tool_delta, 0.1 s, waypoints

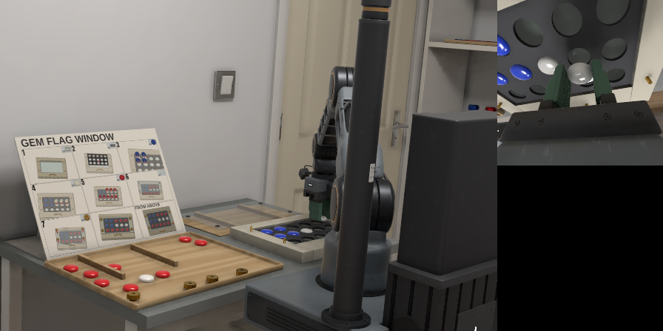R 231 497 2011, 0 100 0, 78 0 63, 32. Base. Camera 561, 1 18 98, 100 -7 0

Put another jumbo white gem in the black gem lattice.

R500500500500500500495 B500500500
